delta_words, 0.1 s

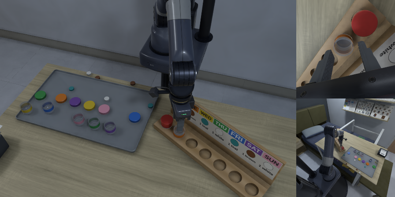R 92 782 606, 0 100 -1, -16 1 99, 46. Base. Camera 871, -1 74 68, 100 1 0

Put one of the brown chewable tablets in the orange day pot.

R left 20 up 20 away 17 cw 9 B500500500
